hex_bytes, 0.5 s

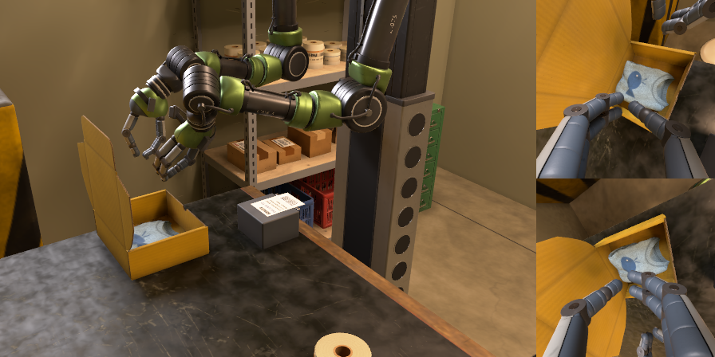R -306 545 1265, -19 93 -30, 93 27 26, 7, tips 0 -13 146, 12 11 147, -12 11 147. L -226 544 1146, -59 81 2, 54 37 76, 7, tips 0 12 145, 12 -11 146, -12 -11 147. Base. Camera 1612, 0 44 90, 100 0 0

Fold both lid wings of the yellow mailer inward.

9376476BD6928018B9DA18007DC80080083280080082E8006875CC6EF8D78D2679D958008348008007CD8008007D0800800800800
